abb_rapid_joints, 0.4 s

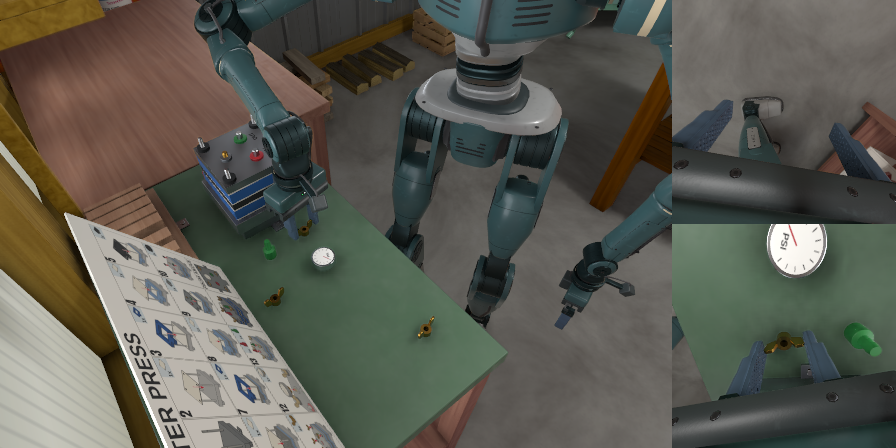R joints 59 51 -84 107 -113 79 -16, 405 -223 885, 0 0 -100, 96 -29 0, 43. L joints 6 35 -93 50 -162 15 -25, 97 327 495, -1 -1 -100, 99 -17 -1, 110. Torso joints 487. Camera 853 134 1533, -55 -35 -75, -46 88 -7
T_ROB_R: MoveAbsJ [59.4,51.4,-83.6,107.2,-113.4,79.0,-16.2], vmax, fine, tool0;
T_ROB_R: g_MoveTo 42.9;
T_ROB_L: MoveAbsJ [6.3,34.6,-93.4,49.8,-161.8,15.3,-24.6], vmax, fine, tool0;
T_ROB_L: g_MoveTo 110.0;
Set_torso [487.4];

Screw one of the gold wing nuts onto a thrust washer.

T_ROB_R: MoveAbsJ [61.6,52.3,-82.0,109.2,-110.9,82.0,-14.8], vmax, fine, tool0;
T_ROB_R: g_MoveTo 32.9;
